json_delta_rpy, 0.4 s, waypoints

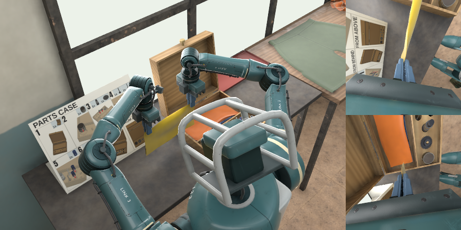R 473 -261 993, -1 -1 -100, -100 1 1, 3. L 472 -46 995, 0 0 -100, -100 2 0, 3. Base. Camera -277 423 1907, 57 -45 -69, -65 -76 -5

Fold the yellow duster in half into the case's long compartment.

{"right": {"position": {"x": 0.0, "y": -0.1, "z": 0.0}, "grip": 0.05}, "left": {"grip": 0.05}, "base": {"forward": 0.0, "left": -63.5, "turn_left": 0.0}}
